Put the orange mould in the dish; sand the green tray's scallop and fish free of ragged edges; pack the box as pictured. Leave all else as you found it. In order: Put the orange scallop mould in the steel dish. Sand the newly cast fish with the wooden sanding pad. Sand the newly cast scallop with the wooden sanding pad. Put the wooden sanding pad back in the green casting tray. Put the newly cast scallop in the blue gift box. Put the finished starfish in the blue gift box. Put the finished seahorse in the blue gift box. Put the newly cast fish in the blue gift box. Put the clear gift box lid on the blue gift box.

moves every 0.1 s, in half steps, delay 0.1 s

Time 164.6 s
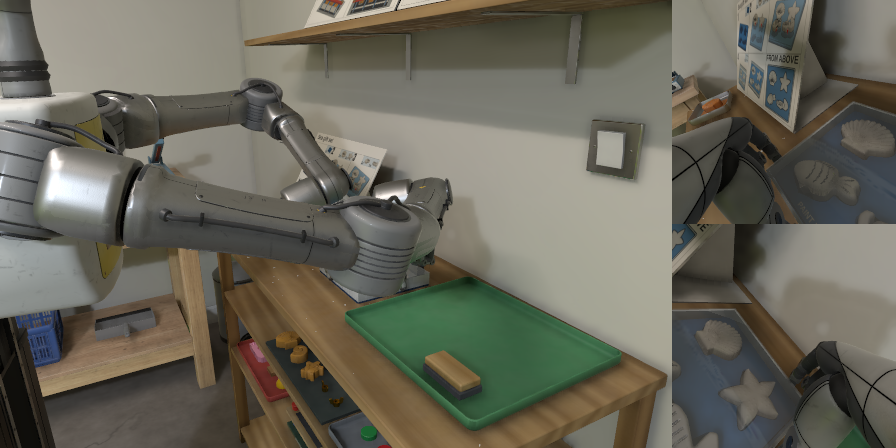C518 R538614501498600505561497579051t511506634i515599635m507547576r489544568e509554393 L492613519523597506518502402050t511494634i516403635m507453579r489457570e453522554

Rt499493500i501505500 Li500494500r500500501
Lt499505500i500497500
R500496497 Li500499500
R507490493 L490492501
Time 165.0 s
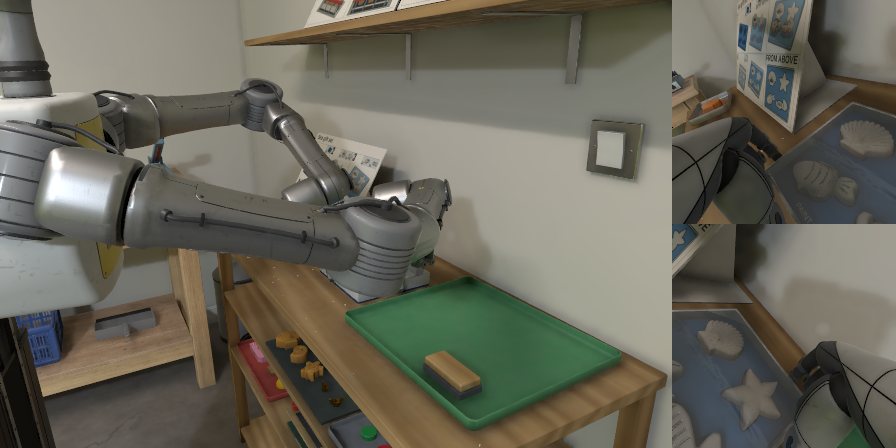C518 R538614502497600505561497579062t510498634i516604636m507547580r489543571e508554393 L493613519523597506518502402061t510502634i516396636m507453580r489457571e453522554

R513478491t500501500i500499500 L483484502t500499500
R513454491 L483464502
R510434491504502502500 L486444502
R506432486512506511500e507490478 L481428503500500497500
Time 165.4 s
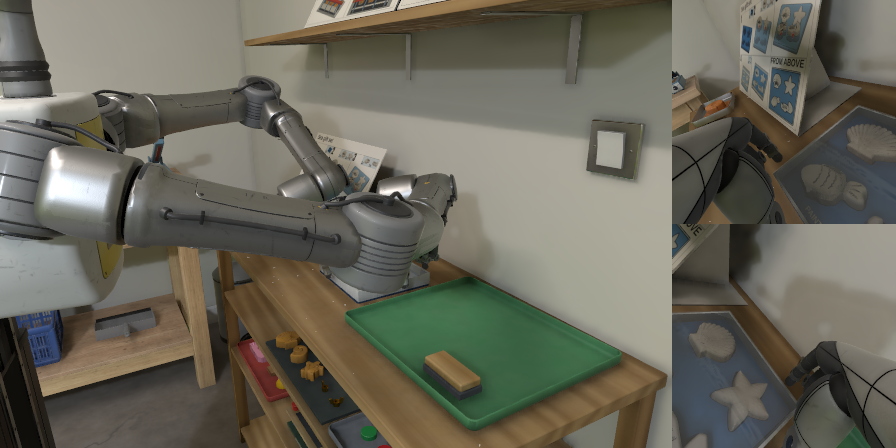C518 R541607500497600506561497579061t510499634i516603636m507547580r489543571e510549391 L490608520524597506518502402061t510502634i516397635m507453580r489457571e450517556

R505444482519510521500e502510466 L473420506502500493500
R503458479523512525500 L466418507502500490500
R503466479526514525500 L463420509501500489500
R501472480526514525500 L467436508499500490500
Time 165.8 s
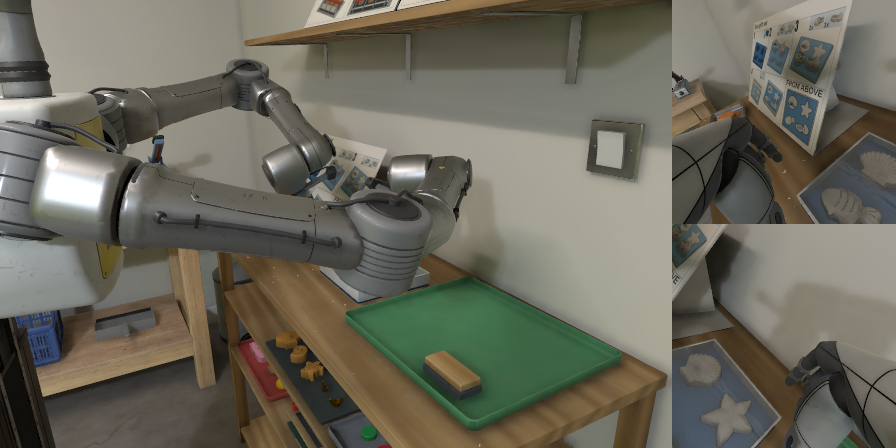C518 R541596498484597520567496574061t510499634i516603636m507547580r489543571e510552383 L485591522529595507518501402060t510501634i516397635m507453580r489457571e442506561

R500474479526514525500 L476456506499500493500e473468511
R500474479527514527500 L489476502
R503474479527514527500
R501474480526514525500
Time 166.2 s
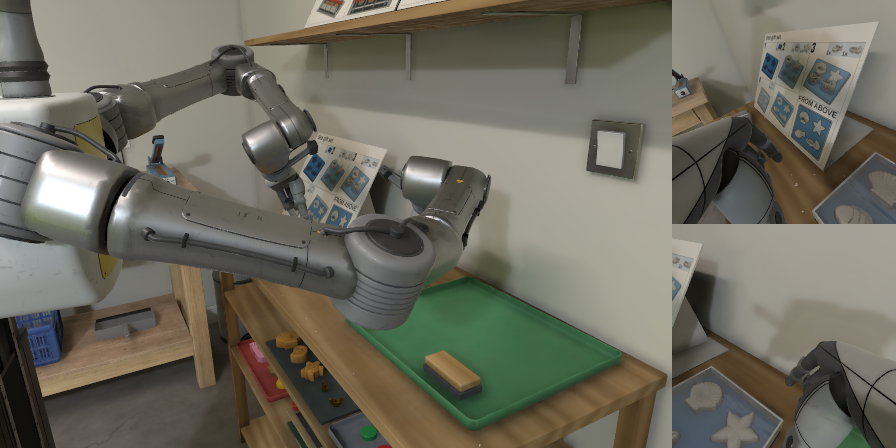C518 R541590494470586540576496565061t510499634i516603636m507547580r489543571e509558375 L481583523534594506518500402060t510501634i516397635m507453580r489457571e437501563

R500476482526514525500
R498478483523512522500
R496482487516508518500
R496490493509504510500
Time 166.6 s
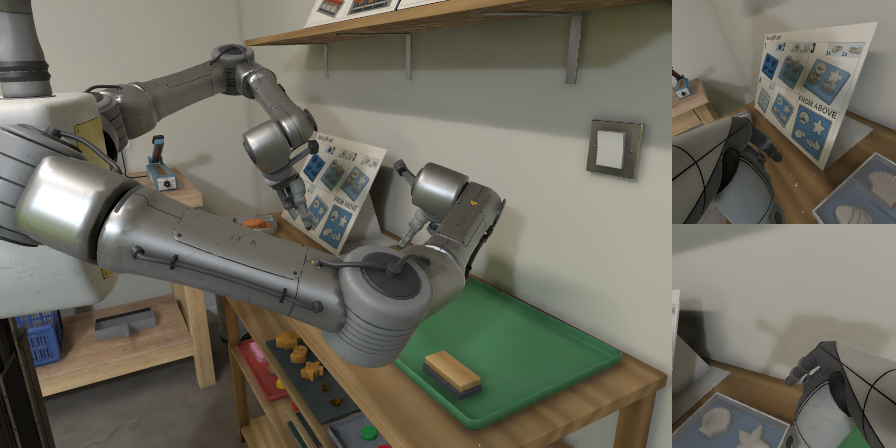C518 R541585492461572557582499558061t510499634i516603636m507547580r489543571e506564369 L481583523533594506518500402060t510501634i516397635m507453580r489457571e438501563

R497496497
hold
hold
hold
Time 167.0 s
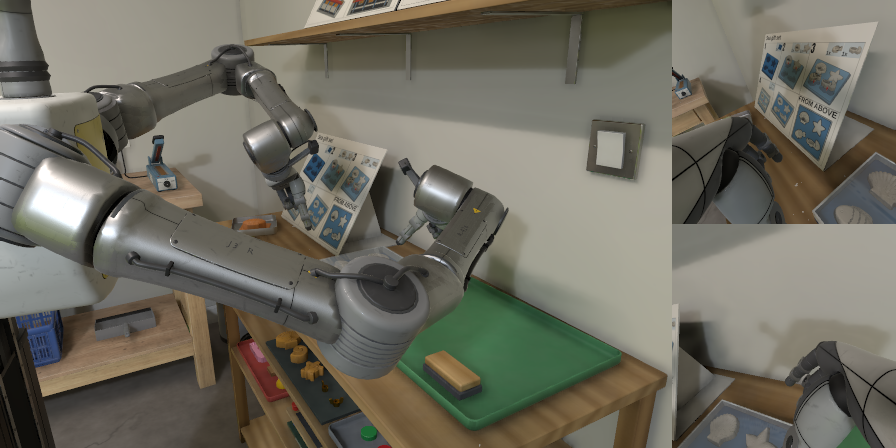C518 R541584491459569559582500557061t510499634i516603636m507547580r489543571e506565368 L481583523533594506518500402060t510501634i516397635m507453580r489457571e438501563

hold
R497498497
L500498497
hold
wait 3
